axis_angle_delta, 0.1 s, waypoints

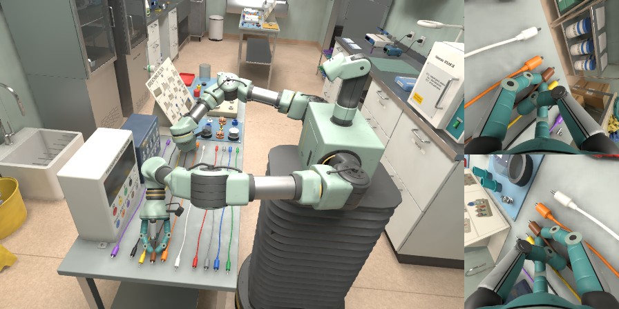R 564 -286 871, 1 -69 -72, -1 72 -69, 15, tips 0 28 102, 10 2 145, -9 1 144. L 568 285 871, -10 69 -72, -11 71 69, 16, tips 0 -29 103, 9 -3 145, -9 -3 145. Base. Camera 357 798 1614, 0 -82 -58, -100 -6 7

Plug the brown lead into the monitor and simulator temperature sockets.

right position: 0.0 1.0 2.5; rotation: 0.59 0.00 -0.81 0.6; gripper: 0.0; thumb: 0.0 0.0 0.0; index: -1.4 -0.2 -0.7; middle: 1.4 -0.3 -0.7
left position: 0.0 -1.0 2.5; rotation: -0.37 0.30 0.88 0.7; gripper: 0.0; thumb: 0.0 0.0 -0.1; index: -1.4 0.2 -0.7; middle: 1.4 0.2 -0.7
base: 0.0 0.1 0.0
